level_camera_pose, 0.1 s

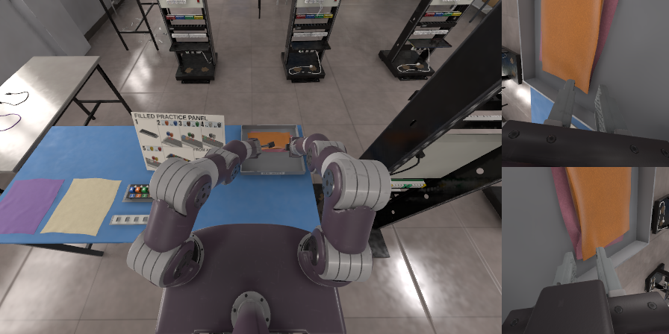R 213 795 601, 0 82 58, 0 -58 82, 30. L 9 793 595, 0 80 59, 0 59 -80, 30. Base. Camera 848, 0 86 52, 100 0 0
R553699400500582558500442582030 L502698399500580559500559420030 B500500500

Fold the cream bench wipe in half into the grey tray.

R553695397500585553500447585030 L502694396500584554500554416030
